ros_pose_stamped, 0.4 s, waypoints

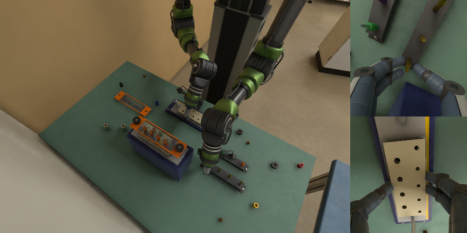R 400 47 38, -1 1 -100, -100 1 1, 46, tips 0 -32 145, 12 32 147, -12 32 147. L 575 226 58, -10 2 -100, 94 34 -8, 14, tips 0 16 146, 12 -15 147, -12 -15 147. Base. Camera 825 255 763, -43 -31 -85, -56 83 -2
right_pose: {position: {x: 0.4004, y: 0.0473, z: 0.0384}, orientation: {x: 0.703, y: -0.711, z: -0.008, w: 0.001}}
right_gripper: {position: 0.0465}
right_thumb: {thumb_x: 0.0000, thumb_y: -0.0318, thumb_z: 0.1449}
right_index: {index_x: 0.0115, index_y: 0.0318, index_z: 0.1467}
right_middle: {middle_x: -0.0115, middle_y: 0.0318, middle_z: 0.1467}
left_pose: {position: {x: 0.5752, y: 0.2256, z: 0.0577}, orientation: {x: -0.575, y: -0.817, z: 0.019, w: 0.046}}
left_gripper: {position: 0.0138}
left_thumb: {thumb_x: 0.0000, thumb_y: 0.0163, thumb_z: 0.1457}
left_index: {index_x: 0.0115, index_y: -0.0146, index_z: 0.1467}
left_middle: {middle_x: -0.0115, middle_y: -0.0146, middle_z: 0.1467}
base: {forward: 0.0000, left: 0.0000, turn_left: 0.000}

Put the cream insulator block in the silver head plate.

right_pose: {position: {x: 0.4004, y: 0.0463, z: 0.0386}, orientation: {x: 0.703, y: -0.711, z: -0.003, w: 0.001}}
right_gripper: {position: 0.0315}
right_thumb: {thumb_x: 0.0000, thumb_y: -0.0155, thumb_z: 0.1407}
right_index: {index_x: 0.0115, index_y: 0.0179, index_z: 0.1438}
right_middle: {middle_x: -0.0115, middle_y: 0.0179, middle_z: 0.1439}
left_pose: {position: {x: 0.5752, y: 0.2256, z: 0.0577}, orientation: {x: -0.577, y: -0.815, z: 0.018, w: 0.043}}
left_gripper: {position: 0.0037}
left_thumb: {thumb_x: 0.0000, thumb_y: 0.0103, thumb_z: 0.1457}
left_index: {index_x: 0.0115, index_y: -0.0096, index_z: 0.1467}
left_middle: {middle_x: -0.0115, middle_y: -0.0096, middle_z: 0.1467}
base: {forward: 0.0000, left: -0.0004, turn_left: 0.000}
